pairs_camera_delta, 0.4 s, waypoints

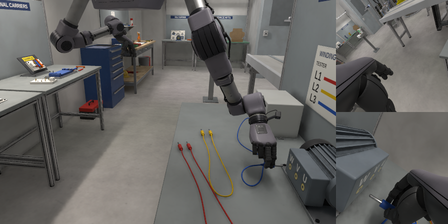R 345 177 833, 8 98 17, -10 18 -98, 9, tips 15 34 124, 21 58 125, 5 58 124, -12 43 56, -28 40 51. L -250 -351 1521, -1 94 35, -55 29 -79, 96, tips 15 12 123, 26 -105 124, 5 -106 125, -16 -106 122, -40 -102 103. Base. Camera 1371, 1 -94 -35

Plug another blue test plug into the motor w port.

R: position x=+26 y=+0 z=-3 rotation rx=+0.0 ry=+0.0 rz=+0.0 grip=-9 thumb thumb_x=+6 thumb_y=+38 thumb_z=-20 index index_x=-2 index_y=-20 index_z=-9 middle middle_x=+0 middle_y=-17 middle_z=-9 ring ring_x=+0 ring_y=+0 ring_z=+0 little little_x=+0 little_y=+0 little_z=+0 | L: position x=+0 y=+0 z=+0 | base forward=+0 left=+0 turn_left=+0.0
